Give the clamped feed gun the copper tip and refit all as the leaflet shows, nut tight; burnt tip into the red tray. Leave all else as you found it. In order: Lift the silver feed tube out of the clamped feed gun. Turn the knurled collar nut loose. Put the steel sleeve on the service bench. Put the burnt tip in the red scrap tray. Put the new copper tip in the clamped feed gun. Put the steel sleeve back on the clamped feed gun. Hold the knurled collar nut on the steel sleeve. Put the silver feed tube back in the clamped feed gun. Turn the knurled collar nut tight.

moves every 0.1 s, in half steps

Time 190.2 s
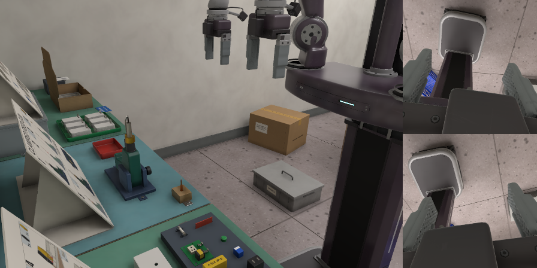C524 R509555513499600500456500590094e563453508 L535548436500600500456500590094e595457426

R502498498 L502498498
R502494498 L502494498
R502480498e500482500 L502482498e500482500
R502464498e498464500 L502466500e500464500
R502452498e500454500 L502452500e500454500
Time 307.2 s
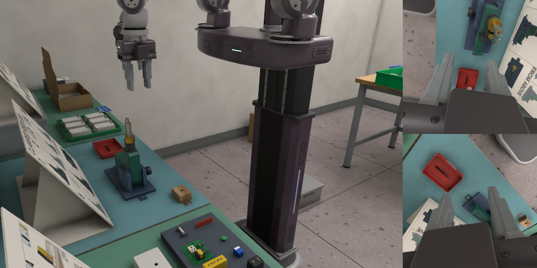C524 R434566535499600499600501498046e465447543 L453566468499600500415499447041e500457469

L508492503
hold
hold
hold
hold
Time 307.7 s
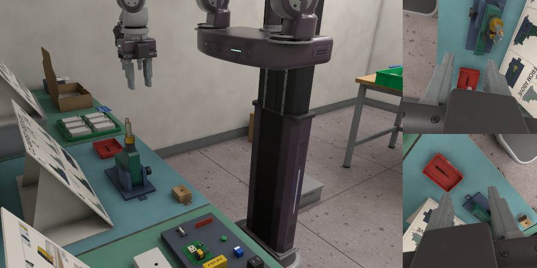C524 R434566535499600499600501498046e465447543 L453565468499600500415500447041e501456470

hold
hold
hold
hold
hold
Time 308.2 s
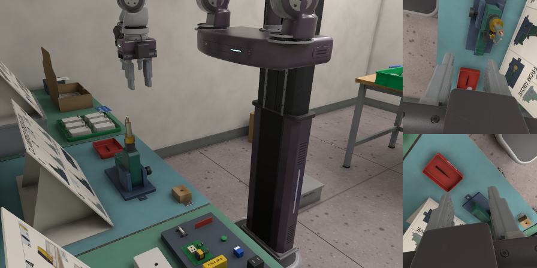C524 R433566535499600499600501498046e465447543 L453565468499600500415500447041e501457470

done
